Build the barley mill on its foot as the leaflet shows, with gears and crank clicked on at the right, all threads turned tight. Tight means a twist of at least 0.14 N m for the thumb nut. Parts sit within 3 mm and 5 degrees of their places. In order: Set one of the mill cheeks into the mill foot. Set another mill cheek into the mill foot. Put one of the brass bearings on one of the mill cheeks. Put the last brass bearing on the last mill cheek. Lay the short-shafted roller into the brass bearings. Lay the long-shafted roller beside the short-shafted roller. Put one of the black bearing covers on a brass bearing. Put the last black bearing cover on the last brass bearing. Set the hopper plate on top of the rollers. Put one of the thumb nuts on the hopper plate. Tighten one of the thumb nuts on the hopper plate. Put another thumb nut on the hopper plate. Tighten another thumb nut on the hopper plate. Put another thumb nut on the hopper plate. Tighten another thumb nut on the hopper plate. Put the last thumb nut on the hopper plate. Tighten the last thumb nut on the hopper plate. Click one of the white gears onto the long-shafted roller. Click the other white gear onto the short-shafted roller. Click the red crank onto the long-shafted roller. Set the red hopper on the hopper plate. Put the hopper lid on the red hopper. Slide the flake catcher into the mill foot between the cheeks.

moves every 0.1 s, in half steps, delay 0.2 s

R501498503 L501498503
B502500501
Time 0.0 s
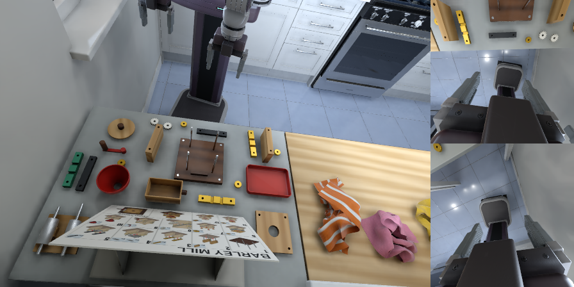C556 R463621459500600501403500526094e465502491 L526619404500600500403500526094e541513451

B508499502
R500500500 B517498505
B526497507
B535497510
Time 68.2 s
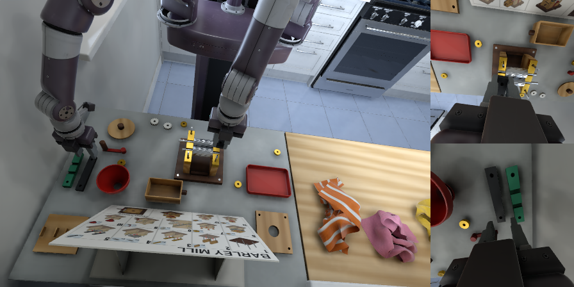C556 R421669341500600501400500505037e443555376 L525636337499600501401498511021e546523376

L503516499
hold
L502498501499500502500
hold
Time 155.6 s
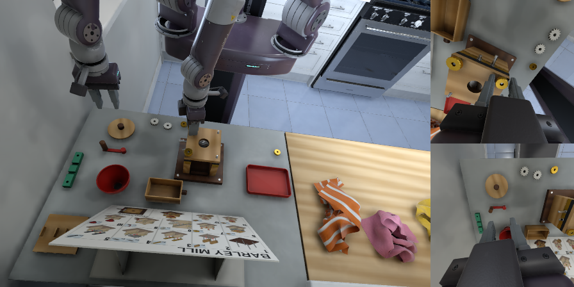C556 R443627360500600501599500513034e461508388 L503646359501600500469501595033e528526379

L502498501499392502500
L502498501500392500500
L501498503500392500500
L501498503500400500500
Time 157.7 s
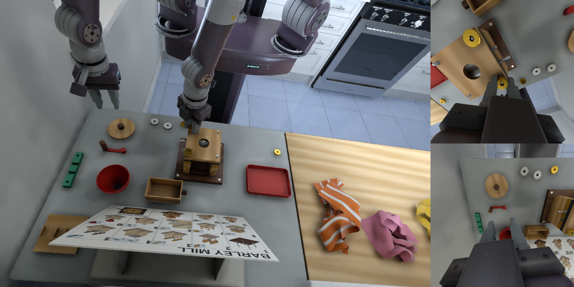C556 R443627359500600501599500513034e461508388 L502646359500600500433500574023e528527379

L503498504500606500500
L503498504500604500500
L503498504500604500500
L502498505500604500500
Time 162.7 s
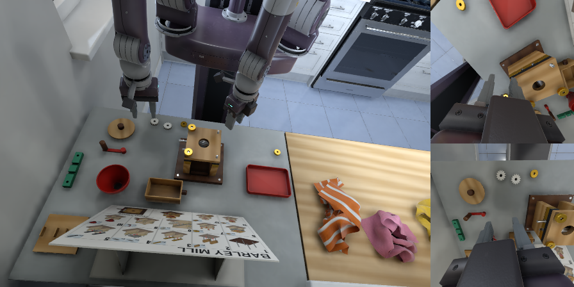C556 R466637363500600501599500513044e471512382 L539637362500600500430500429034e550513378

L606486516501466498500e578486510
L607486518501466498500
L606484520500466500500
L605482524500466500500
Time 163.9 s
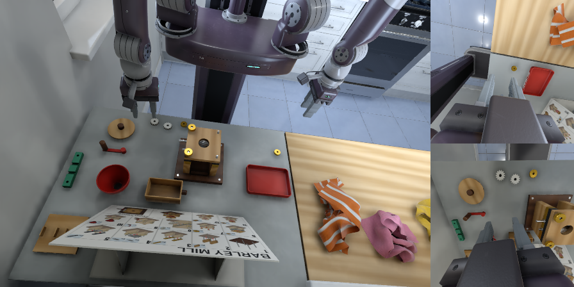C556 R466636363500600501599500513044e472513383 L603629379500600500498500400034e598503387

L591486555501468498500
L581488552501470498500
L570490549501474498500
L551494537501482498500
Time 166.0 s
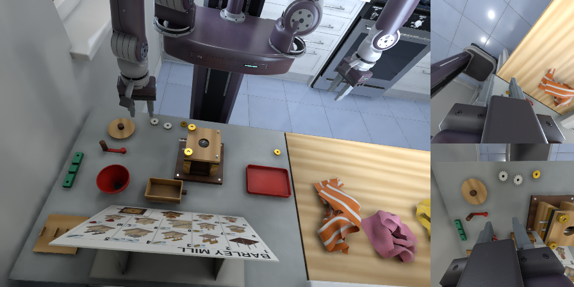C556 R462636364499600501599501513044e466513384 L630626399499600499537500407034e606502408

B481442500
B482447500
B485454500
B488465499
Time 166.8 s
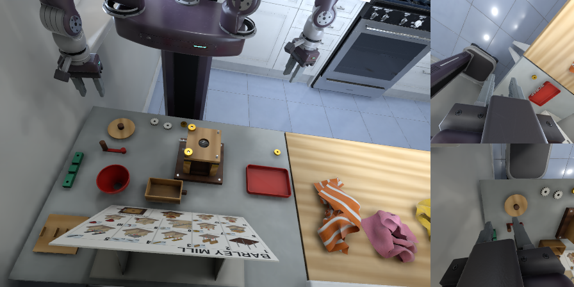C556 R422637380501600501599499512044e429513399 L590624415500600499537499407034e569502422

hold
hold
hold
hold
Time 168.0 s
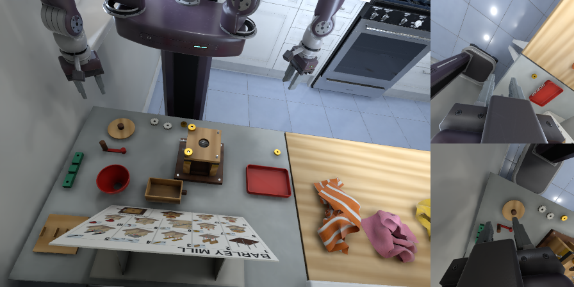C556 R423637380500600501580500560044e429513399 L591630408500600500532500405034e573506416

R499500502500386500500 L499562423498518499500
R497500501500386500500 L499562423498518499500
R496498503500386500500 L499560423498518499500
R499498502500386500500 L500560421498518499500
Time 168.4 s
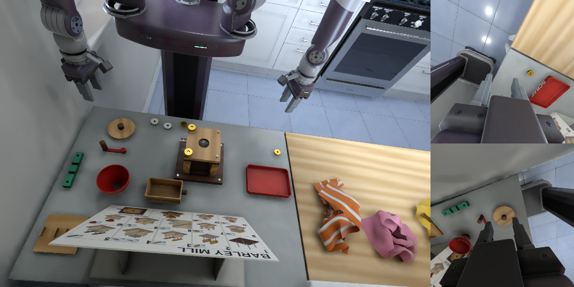C556 R423637379500600501509499600044e428513398 L591644392499600500519500402044e579518401

R499500502500386500500 L500558421498518499500
R499500502500386500500 L500558426498518499500
R499500502503388499500 L499550436498516499500
R503500504502392501500 L499540445498512499500
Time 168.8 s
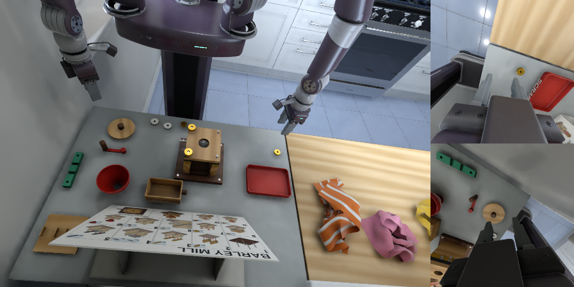C556 R423637379500600501432499573044e428512398 L591657376499600500506500400044e580532387

R518508505500422500500e512508499 L499530457498510499500e497524480
R538516506498456499500 L499522470498508499500
R556524508500470500500 L499514484
R569528510500470500500
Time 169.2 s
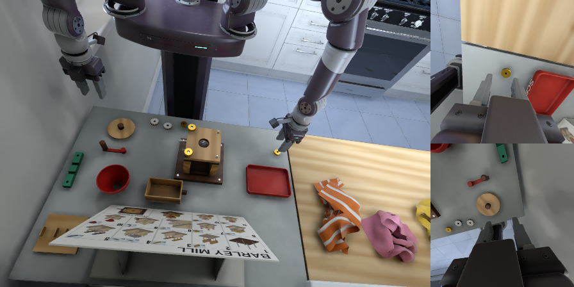C556 R425637380500600501401500510044e429513397 L591666364500600500497500400044e579542378

R578534510501468498500
R582534510499466497500
R584536511499466497500
R581536512498466499500
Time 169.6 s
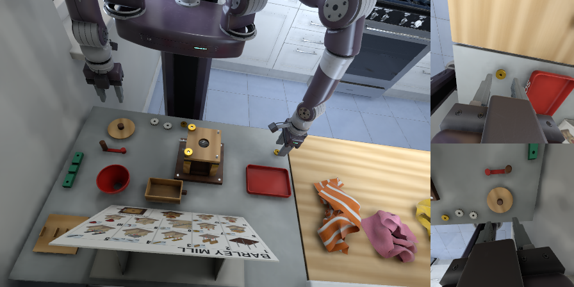C556 R438643381499600501401500487044e438517393 L591668362500600500495500400044e579544377

R582536510500464500500
R580534509500464500500
R580534509498466499500
R580534511499466497500
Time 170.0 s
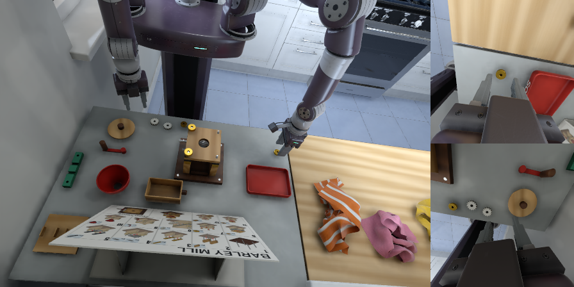C556 R455651383499600501407500462044e453524389 L591668362500600500495500400044e579544377

R580534511499464497500
R580534509499464497500
R580534511501466498500
R575534511500468500500
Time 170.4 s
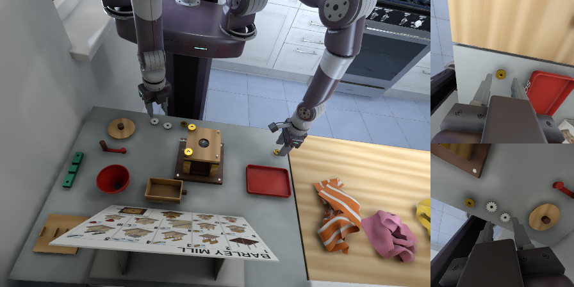C556 R472658385499600501420500440044e469531390 L591668362500600500495500400044e579544377

R564530510499472497500
R551524510499476497500
R538518508499482497500
R533516506499484497500
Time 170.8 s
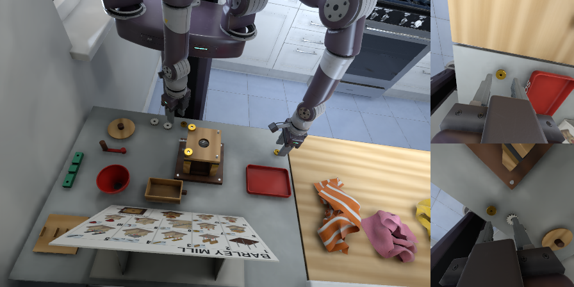C556 R488665387499600501437500422044e482539392 L591669362500600500495500400044e579544377

R518510505
R505502503500498500500
R499498502500500500500
hold
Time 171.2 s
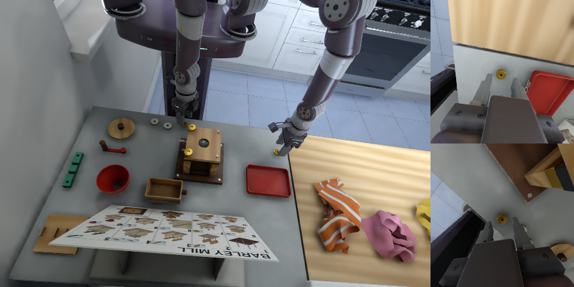C556 R495669388500600501446500416044e489542392 L591668362500600500495500400044e579544377

R496500503
hold
hold
hold
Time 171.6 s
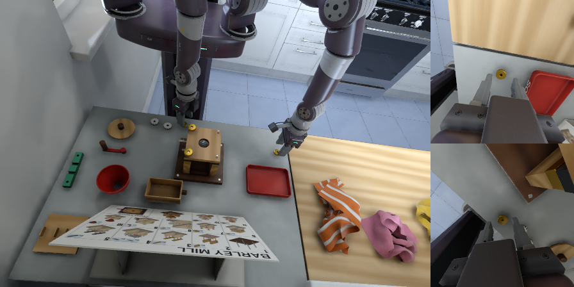C556 R495669388500600501446501416044e489542392 L591668362500600500495500400044e579544377

R499498502
hold
R498498504 L498496504
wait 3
R496514504
R493528505
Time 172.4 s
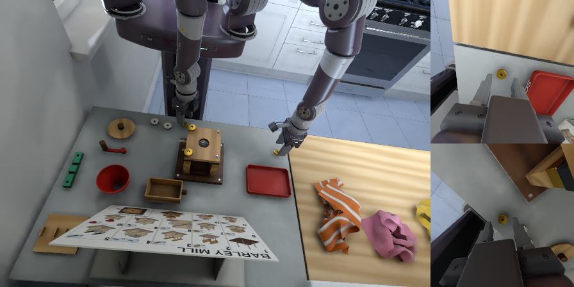C556 R495669388500600501446501416044e489542392 L591668362500600500495500400044e579544377

R493536505
R496534504
R496528503
R499520502
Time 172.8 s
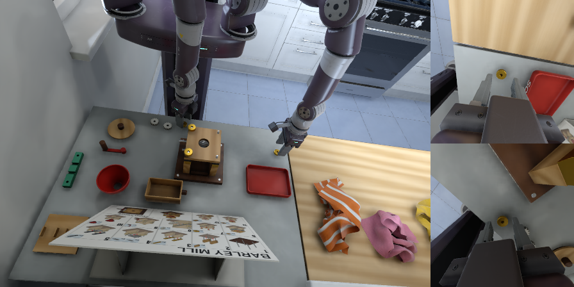C556 R494674389500600501446501416044e489547392 L591668362500600500495500400044e579544377

R499510502
hold
hold
R497498501500500500460
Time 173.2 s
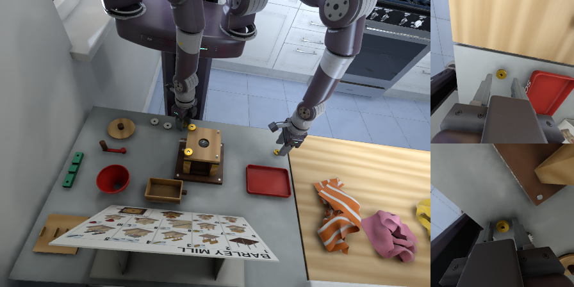C556 R494679389499600501446501416044e489552392 L591668362500600500495500400044e579544377

R497498501500500500460
R499498502500500500468
hold
hold
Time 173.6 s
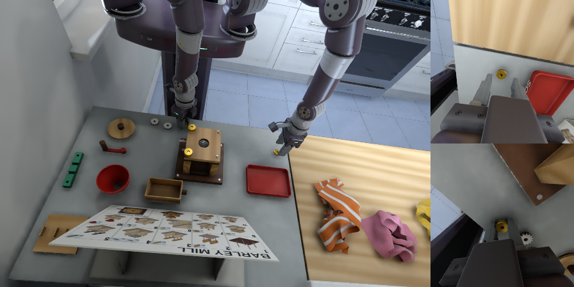C556 R494678389499600501446501416025e489552392 L591668362500600500495500400044e579544377

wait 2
Re510500489 Le499502502
hold
Re521502477
R499500502
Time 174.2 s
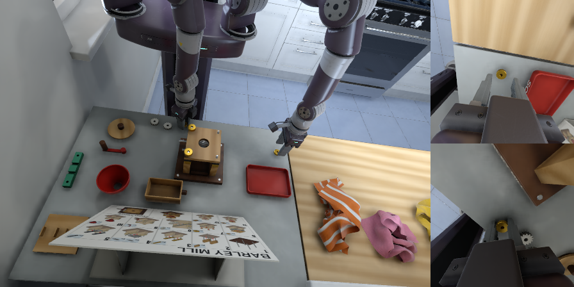C556 R494678389499600501446501416025e490551391 L591668362500600500495500400044e578544377

hold
hold
hold
hold
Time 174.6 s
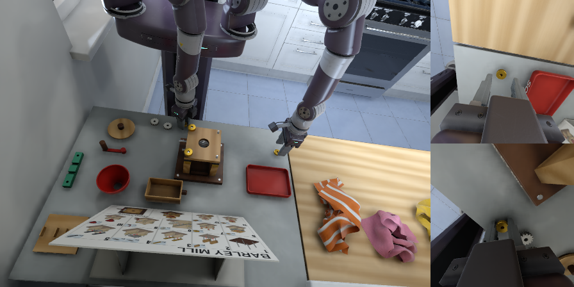C556 R494678389499600501446501416025e491551391 L591668362500600500495500400044e578544377

hold
R497480501500498500500
R497458501500494500500
R501440498500482500500
R504432496500472500500
R511430492500466500500
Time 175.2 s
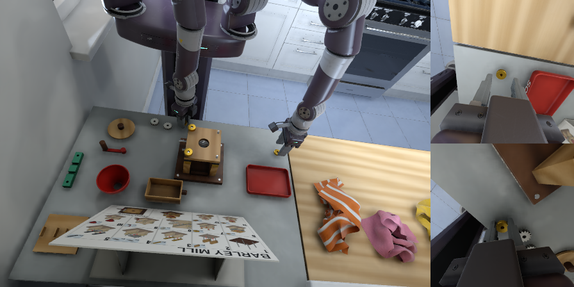C556 R494674389500600501448501415025e490547392 L591668362500600500495500400044e578544377

R516432486500464500500
R521438477500464500500
R527442473502466501500
R534448468503466499500
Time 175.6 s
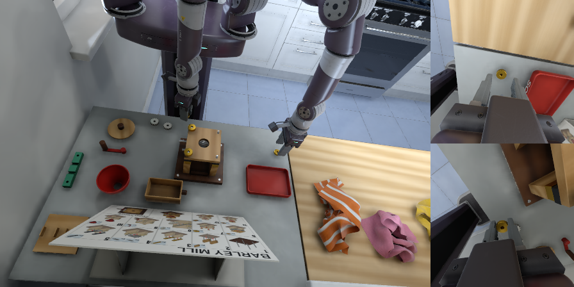C556 R496660387500600500468500405025e489534393 L591668362500600500495500400044e578544377

R539452464501464498500
R541460458498464499500
R546464454498464499500
R548470455500464500500
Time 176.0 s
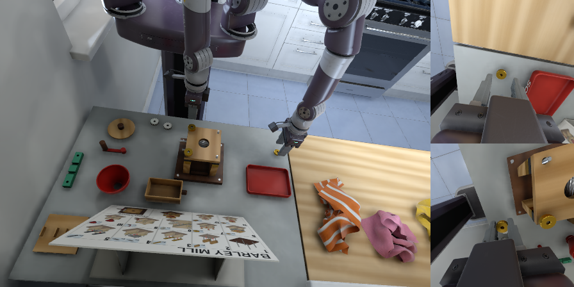C556 R504649380500600501493501400025e487526394 L591668362500600500495500400044e578544377

R548472455500466500500
R547474452498466499500
R546476454498466499500
R541482458498468499500
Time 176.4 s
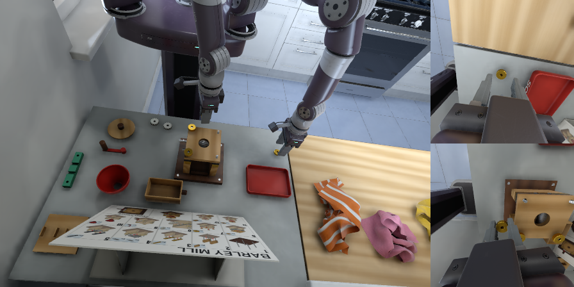C556 R514643370499600501520502402025e488525393 L591668362500600500495500400044e578544377

R536490464498472499500
R525502477500482500500
R512512490500490500500
R503510499
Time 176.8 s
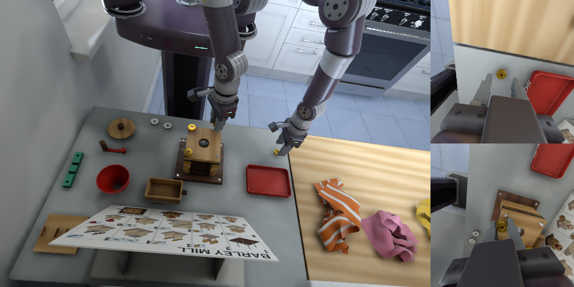C556 R523640361499600501542501409025e490529391 L591668362500600500495500400044e578544377

hold
R496498503
hold
hold
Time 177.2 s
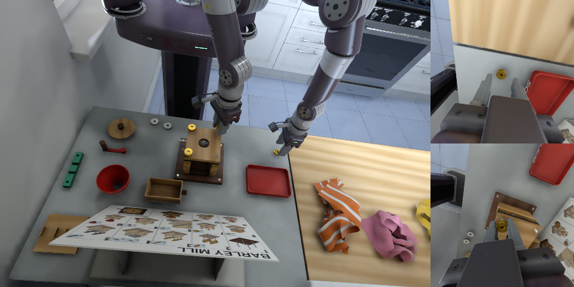C556 R525642359499600501546501411025e491532390 L591668362500600500495500400044e578544377

hold
hold
R498508504
R498518504
R498522504498500499500
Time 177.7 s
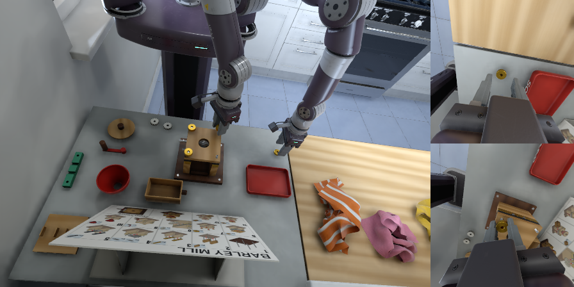C556 R525642359499600501546501411025e491532390 L591668362500600500495500400044e578544377

R498520504
hold
R499504502
hold
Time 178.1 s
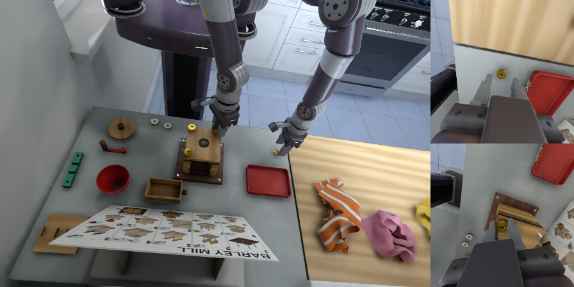C556 R525646360499600501546501411025e492534389 L591668362500600500495500400044e578544377

hold
R499502502501546498500
R499502502501592498500
R499502502500612500500
R500502500500612500500
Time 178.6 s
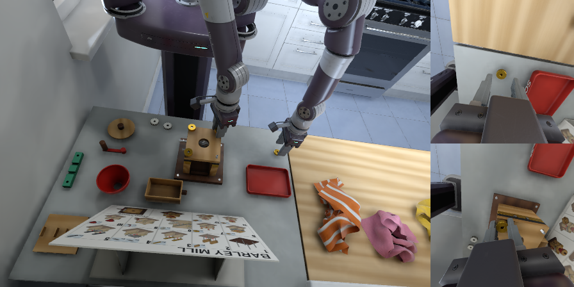C556 R525646360500600501525501403025e492535389 L591668362500600500495500400044e578544377

R500502500500612500500
R500502500500614500500
R500502500498616499500
R500502500498614499500
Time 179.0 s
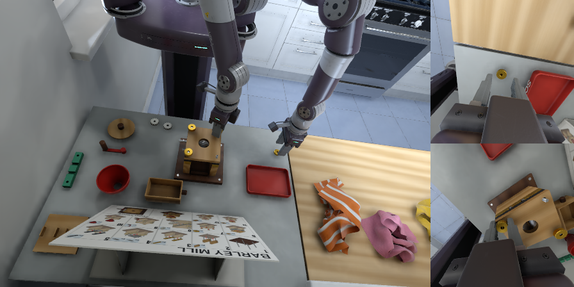C556 R525646360499600501447500415025e492535389 L591668362500600500495500400044e578544377

R498502499501614498500
R498502499501614498500
R498502499498614499500
R498500499498616499500 L497498501
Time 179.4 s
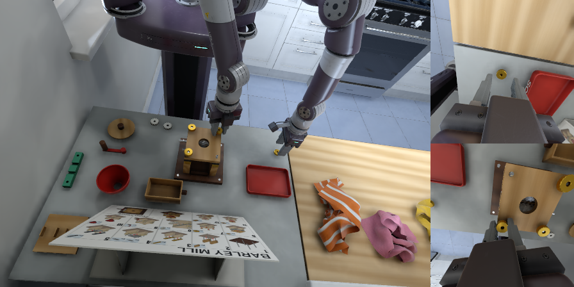C556 R525646360500600501402500481025e492535389 L591668362500600500495500400044e578544377

R496500498500614500500
R496500498500614500500
R496500498498614499500
R496500498498614499500
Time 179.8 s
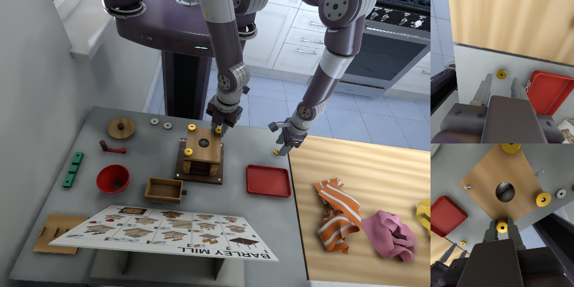C556 R525646360499600501419499559025e492535389 L591668362500600500495500400044e578544377

R496500500500616500500
R496500500500616500500
R496500500500614500500
R496500500500608500500
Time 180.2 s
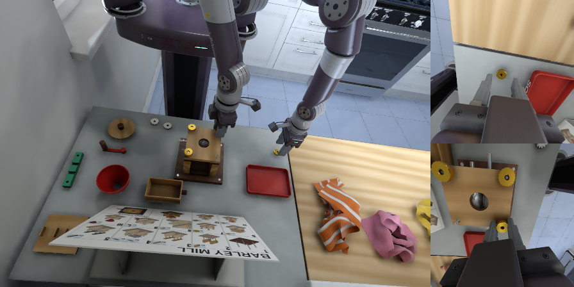C556 R525646360500600501489499599025e492535389 L591668362500600500495500400044e578544377

R496500500500570500500
R495500502500528500500
hold
hold
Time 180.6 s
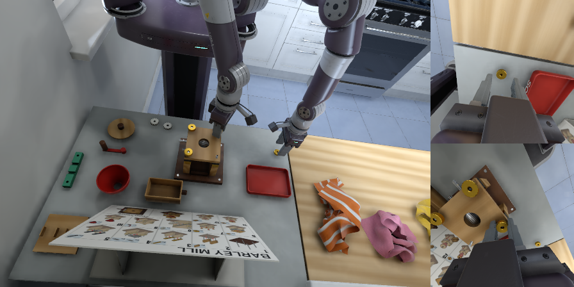C556 R525646360500600501547499588025e492535389 L591668362500600500495500400044e578544377

R495500502500500500510
R495500502500500500508
R497500501
hold
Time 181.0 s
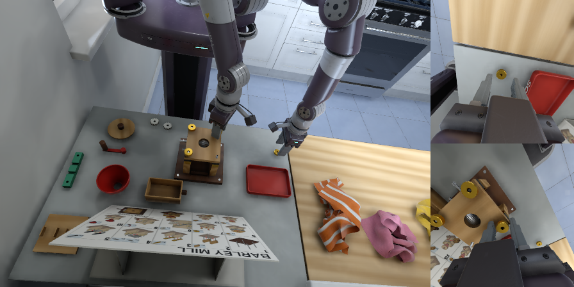C556 R525646360499600501548500588035e492535389 L591668362500600500495500400044e578544377

R499498502498494499500
R498498504500456500500
R498498504500416500500
R499498502500396500500
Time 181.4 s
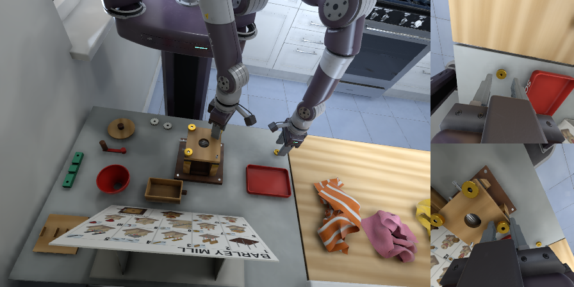C556 R525647360500600500544500590033e492535389 L591668362500600500495500400044e578544377

R499498502500392500500
R499498502500392500500
R498498504500392500500
R499498502500390500500
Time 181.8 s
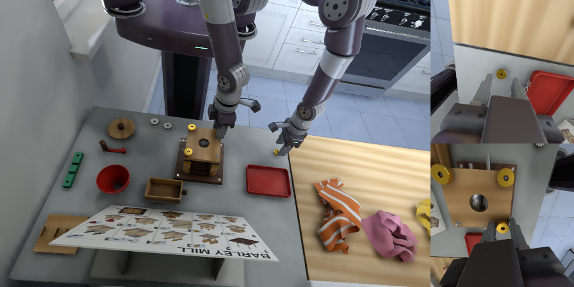C556 R525647360499600501472499596033e492535389 L591668362500600500495500400044e578544377

R499498502500390500500
R499498502500394500500
R499498502500394500500
R498498504500392500500
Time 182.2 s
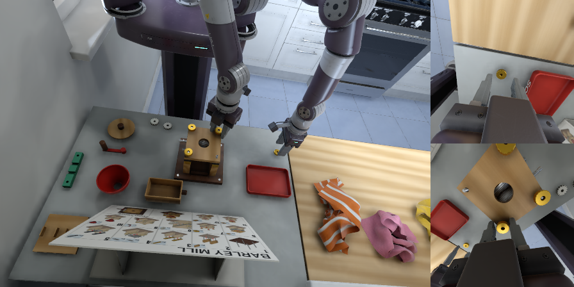C556 R525646360499600501412499548033e492535390 L591668362500600500495500400044e578544377

R498498504500392500500
R497498501500392500500
R497498501500392500500
R497498501500392500500
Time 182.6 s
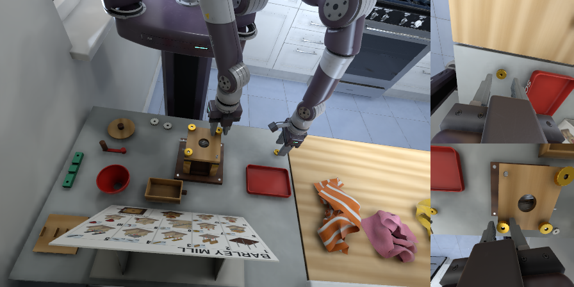C556 R525646360499600501404500472033e492535390 L591668362500600500495500400044e578544377

R498498504500392500500
R498498504500390500500
R499498502500392500500
R499498502498392499500
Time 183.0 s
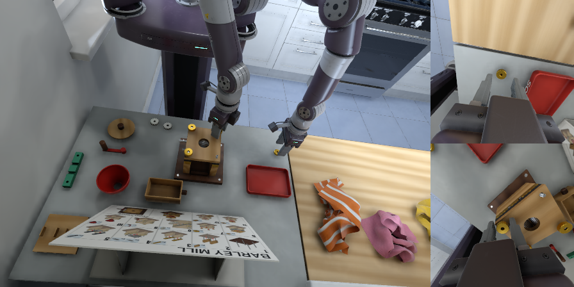C556 R525646360500600501452501412033e492535390 L591668362500600500495500400044e578544377

R496498503498394499500
R496498503500392500500
R499498502500392500500
R499498502500392500500
